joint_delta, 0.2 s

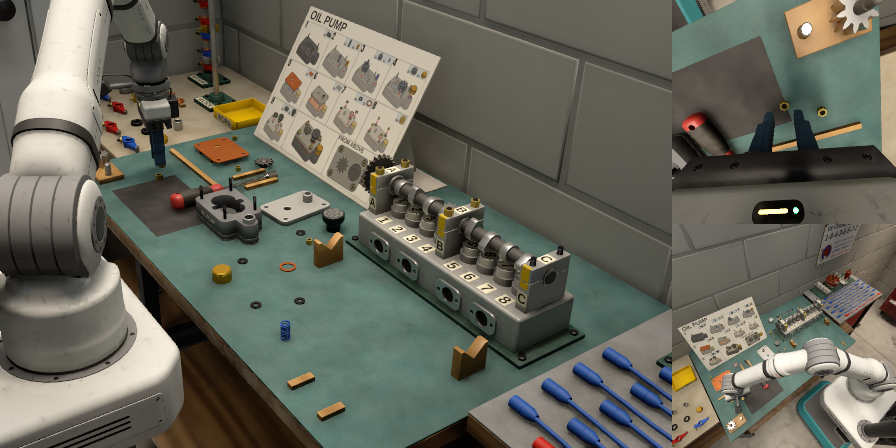R joints -57 50 80 -1 51 71, 409 536 51, 0 -1 -100, 24 97 -1, 24. Torso joints 483. Base. Camera -135 -857 709, 50 72 -48, 83 -56 1

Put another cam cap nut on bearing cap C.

R500506500500493501500 B500500500
